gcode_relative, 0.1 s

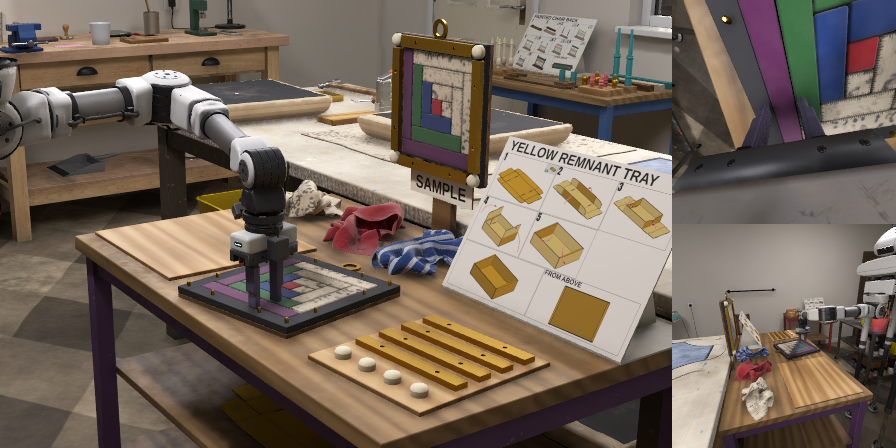R 598 -304 35, 0 0 -100, 98 20 0, 38. Base. Camera -234 -1726 642, 54 79 -28, 83 -57 0

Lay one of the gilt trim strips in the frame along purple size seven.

G91 G1 X0.0 Y0.0 Z5.4
